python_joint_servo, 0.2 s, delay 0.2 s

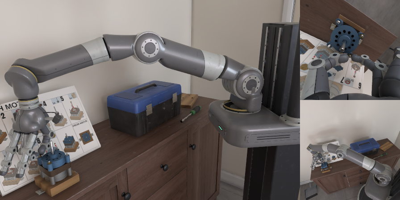R joints -7 62 5 42 -31 90 -87, 803 110 116, 0 0 -100, 33 94 0, 6, tips 0 -16 158, 30 124 157, 0 13 160, -30 123 158. Torso joints 724. Base. Camera 473 915 555, -7 -95 -31, -100 8 -3
arm.servo_j([-0.115, 1.090, 0.085, 0.737, -0.539, 1.572, -1.525])
arm.gripper.move(0.006)
arm.move_thumb(0.000, -0.016, 0.158)
arm.move_index(0.030, 0.124, 0.157)
arm.move_middle(0.000, 0.013, 0.160)
arm.move_ring(-0.030, 0.123, 0.158)
torso.move(0.724)
base.move(0.000, 0.000, 0.000)

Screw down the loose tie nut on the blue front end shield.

arm.servo_j([-0.078, 1.092, 0.189, 0.739, -0.639, 1.579, -2.211])
arm.gripper.move(0.000)
arm.move_thumb(0.000, -0.013, 0.158)
arm.move_middle(0.000, 0.010, 0.160)
arm.move_ring(-0.030, 0.125, 0.157)
